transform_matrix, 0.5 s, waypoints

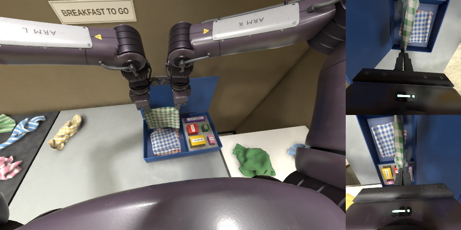R 466 -79 263, 5 1 -100, 100 0 5, 2. L 464 58 264, 4 0 -100, -100 0 -4, 3. Base. Head -8 54. Camera 128 -10 669, 58 -8 -81, -14 -99 0
right matrix: -0.002 0.999 0.048 0.466 1.000 0.002 0.006 -0.079 0.006 0.048 -0.999 0.263; gripper: 0.002
left matrix: 0.003 -0.999 0.044 0.464 -1.000 -0.003 0.001 0.058 -0.001 -0.044 -0.999 0.264; gripper: 0.003
base: 0.000 0.000 0.000
head: -0.140 0.941

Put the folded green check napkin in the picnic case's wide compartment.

right matrix: -0.016 0.978 0.207 0.507 1.000 0.015 0.005 -0.085 0.001 0.207 -0.978 0.164; gripper: 0.000
left matrix: 0.014 -0.978 0.207 0.504 -1.000 -0.013 0.011 0.052 -0.008 -0.207 -0.978 0.165; gripper: 0.006
